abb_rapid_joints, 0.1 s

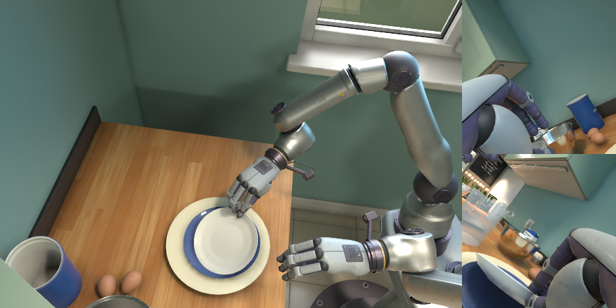R joints 14 21 102 92 37 -132, 578 -214 87, 52 34 -79, 65 44 62, 0, tips 17 38 136, 22 51 137, 6 54 135, -12 50 133. L joints -36 22 135 -143 65 152, 517 -20 197, 74 -11 -66, -67 -3 -75, 25, tips 17 -31 137, 24 -72 138, 5 -72 138, -14 -73 133. Camera 722 258 982, -14 -59 -80, -98 19 3
T_ROB_R: MoveAbsJ [14.4,21.3,102.3,92.2,37.1,-131.8], vmax, fine, tool0;
T_ROB_R: g_MoveTo 0.0;
T_ROB_R: Set_thumb [17.1,38.0,135.6];
T_ROB_R: Set_index [22.3,50.8,136.6];
T_ROB_R: Set_middle [5.5,53.6,134.5];
T_ROB_R: Set_ring [-11.7,50.5,133.0];
T_ROB_L: MoveAbsJ [-35.8,22.0,134.8,-142.6,65.5,151.5], vmax, fine, tool0;
T_ROB_L: g_MoveTo 24.9;
T_ROB_L: Set_thumb [16.7,-30.7,136.6];
T_ROB_L: Set_index [24.3,-72.0,137.8];
T_ROB_L: Set_middle [5.5,-72.3,137.6];
T_ROB_L: Set_ring [-13.7,-72.8,133.5];

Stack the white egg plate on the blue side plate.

T_ROB_R: MoveAbsJ [16.5,22.9,104.2,95.0,39.0,-136.9], vmax, fine, tool0;
T_ROB_R: Set_thumb [19.2,61.7,126.5];
T_ROB_R: Set_index [21.4,36.9,130.6];
T_ROB_R: Set_middle [5.5,45.1,129.0];
T_ROB_R: Set_ring [-11.8,51.1,134.0];
T_ROB_L: Set_thumb [16.4,-30.2,136.6];
T_ROB_L: Set_index [24.2,-71.9,137.7];
T_ROB_L: Set_middle [5.5,-72.4,137.6];
T_ROB_L: Set_ring [-13.9,-72.9,133.4];
